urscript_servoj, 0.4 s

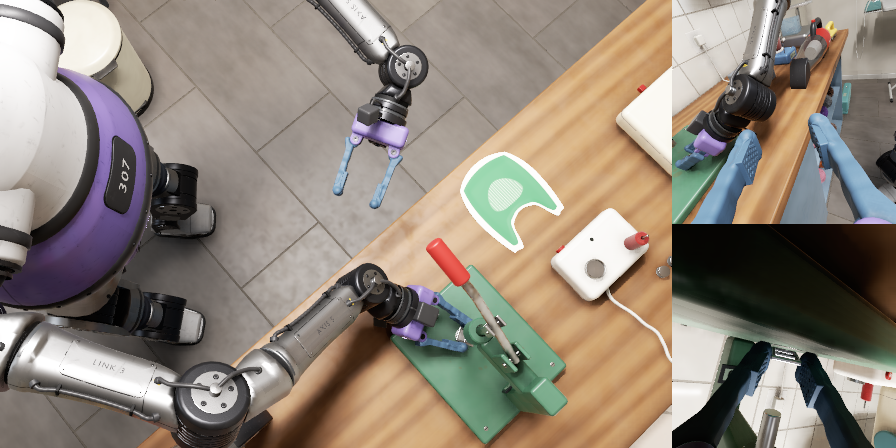R joints 83 17 -121 66 21 -56 -67, 736 -206 38, 85 -26 -47, 29 96 0, 25. L joints 85 23 -108 63 -2 64 -105, 545 -2 164, -28 -92 -26, -96 29 0, 46. Torso joints 299. Camera 528 -295 1207, -1 22 -97, 100 6 0
servoj([1.4518, 0.3018, -2.1174, 1.1605, 0.3699, -0.9750, -1.1734]) # right
rq_move(192) # right
servoj([1.4909, 0.3970, -1.8921, 1.0999, -0.0296, 1.1135, -1.8376]) # left
rq_move(138) # left
set_torso([0.299])

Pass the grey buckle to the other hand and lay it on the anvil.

servoj([1.4501, 0.3000, -2.1179, 1.1568, 0.3707, -0.9733, -1.1743]) # right
rq_move(164) # right
servoj([1.4902, 0.3959, -1.8920, 1.0974, -0.0293, 1.1151, -1.8375]) # left
